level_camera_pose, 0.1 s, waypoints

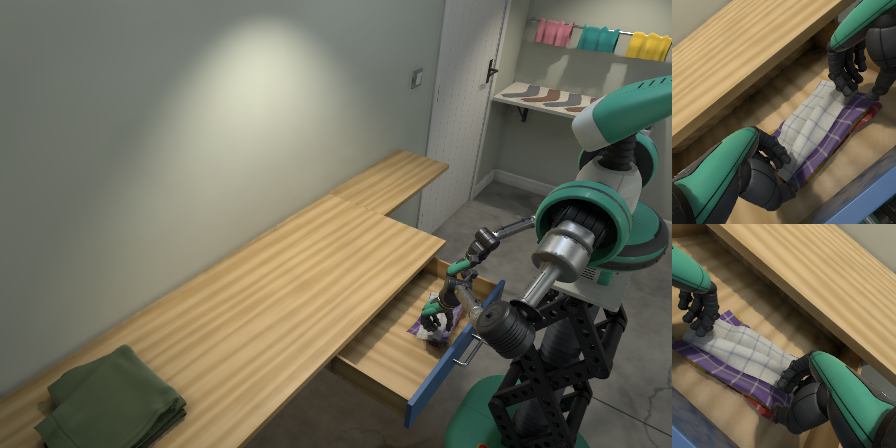R 434 1111 1245, 20 95 -25, -85 29 44, 20, tips 15 30 124, 21 65 125, 4 65 125, -13 66 122, -27 68 109. L 347 1116 1094, 29 95 -11, 67 -28 -69, 24, tips 15 -28 124, 21 -66 125, 4 -67 125, -12 -64 122, -28 -67 109. Base. Camera 1924, 1 56 83, 100 -1 0
R609778561520595475415529544020t500500500i500500500m500500500r500500500l500500500 L587779524529595489567472431024t500500500i500500500m500500500r500500500l500500500 B500500500

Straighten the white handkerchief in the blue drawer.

R607777562513597478414521546011t501510497i500495499m500497499 L586778525524597494569479431020t500496499i500502500m500503499r500502500l500502500
